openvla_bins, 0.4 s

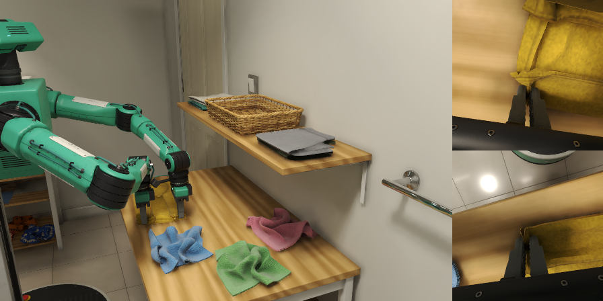R -300 253 1426, 3 96 29, -28 -27 92, 7. L -170 239 1463, 2 96 29, -29 -28 92, 6. Base. Camera 679, -2 -95 -30

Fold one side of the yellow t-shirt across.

126 110 126 128 128 128 16 127 109 126 126 128 128 15 128 128 128
